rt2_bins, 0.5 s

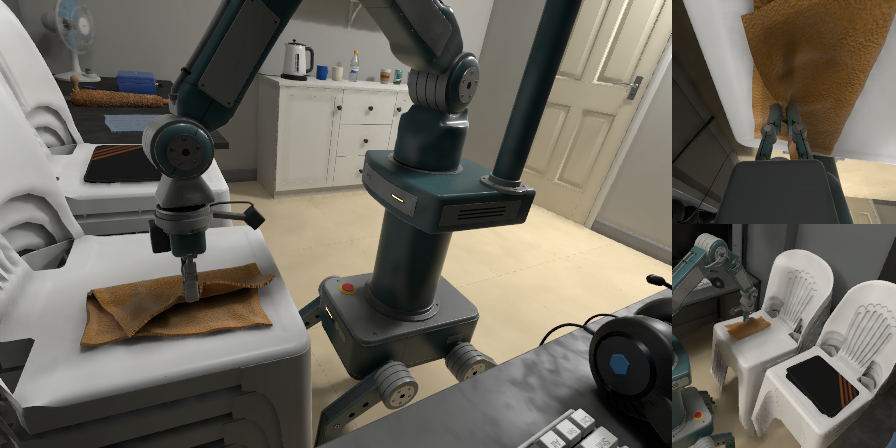R 533 198 722, -1 10 -99, 10 -99 -10, 5. Base. Camera 546 653 1054, -40 -81 -44, -91 39 11

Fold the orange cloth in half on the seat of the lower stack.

0 128 126 137 128 128 128 255 128 128 128
